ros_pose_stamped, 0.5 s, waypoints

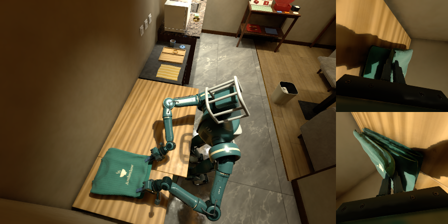R 532 148 77, 82 27 -49, -54 15 -83, 7. L 584 338 79, 84 4 -54, 54 -14 83, 7. Base. Camera 439 529 1159, -7 -60 -80, -100 8 3
right_pose: {position: {x: 0.5323, y: 0.1476, z: 0.0767}, orientation: {x: -0.612, y: 0.610, z: -0.226, w: 0.449}}
right_gripper: {position: 0.0074}
left_pose: {position: {x: 0.5840, y: 0.3378, z: 0.0791}, orientation: {x: 0.657, y: 0.583, z: 0.372, w: 0.300}}
left_gripper: {position: 0.0072}
base: {forward: 0.0000, left: 0.0000, turn_left: 0.000}

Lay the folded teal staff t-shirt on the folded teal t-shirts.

right_pose: {position: {x: 0.5163, y: 0.1504, z: 0.0632}, orientation: {x: -0.614, y: 0.612, z: -0.224, w: 0.446}}
right_gripper: {position: 0.0051}
left_pose: {position: {x: 0.5684, y: 0.3409, z: 0.0667}, orientation: {x: 0.660, y: 0.584, z: 0.369, w: 0.295}}
left_gripper: {position: 0.0046}
base: {forward: -0.0001, left: -0.0002, turn_left: 0.000}
